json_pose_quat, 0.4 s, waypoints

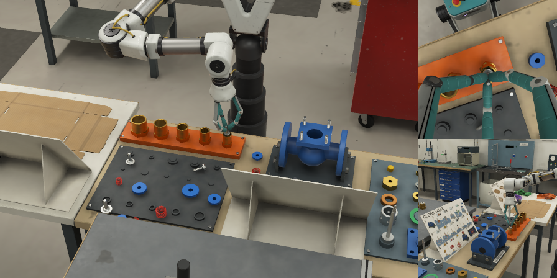R 395 -1 93, -10 5 -99, 76 64 -5, 2, tips 0 -6 199, 6 4 199, -8 5 199. Base. Camera 2012 364 1445, -74 -19 -65, -24 97 -2
{"arm": {"position": [0.395, -0.001, 0.093], "rotation": [0.058, -0.423, -0.904, -0.002], "gripper": 0.002, "thumb": [0.000, -0.006, 0.199], "index": [0.006, 0.004, 0.199], "middle": [-0.008, 0.005, 0.199]}, "base": [0.000, 0.000, 0.000]}

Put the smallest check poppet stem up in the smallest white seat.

{"arm": {"position": [0.395, -0.001, 0.074], "rotation": [0.059, -0.423, -0.904, -0.003], "gripper": 0.000, "thumb": [0.000, 0.003, 0.196], "index": [-0.010, -0.001, 0.192], "middle": [0.007, -0.002, 0.192]}}
